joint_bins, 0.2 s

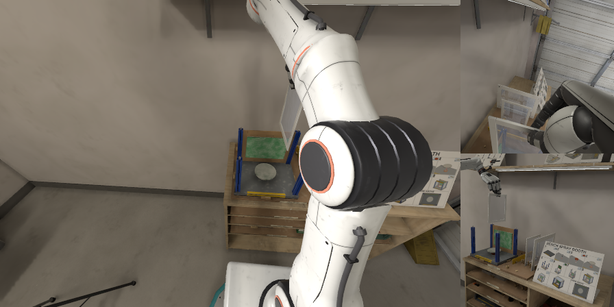R joints -14 13 63 -83 119 68, 650 -25 577, 35 -4 -94, -9 -100 1, 0, tips 21 57 176, 23 77 178, 9 63 89, -15 60 80, -31 60 72. Torso joints 551. Base. Camera 23 164 821, 72 6 -70, 8 -100 0

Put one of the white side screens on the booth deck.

111 137 118 115 148 126 0 128 128 128 128 128 128 128 128 128 128 128 128 128 128 128 128 128 128 128
